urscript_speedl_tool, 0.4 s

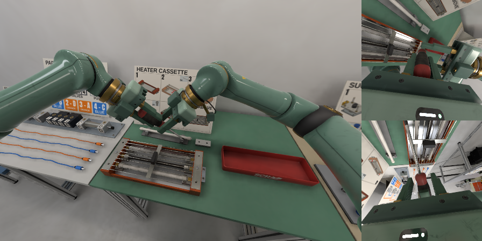R -61 278 285, -71 70 -6, 9 0 -100, 45. L -84 259 282, 66 75 5, 75 -66 6, 29. Base. Head -8 43. Camera 472, 0 68 73, 100 0 0

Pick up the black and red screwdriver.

speedl(in_tool([0.001, 0.001, -0.043, 0.00, 0.01, -0.02]), a=5) # right
rq_move(150) # right
speedl(in_tool([0.000, 0.000, 0.000, 0.00, 0.00, 0.00]), a=5) # left
rq_move(255) # left
set_base([0.000, 0.000, 0.000])
set_head([0.00, 0.00])
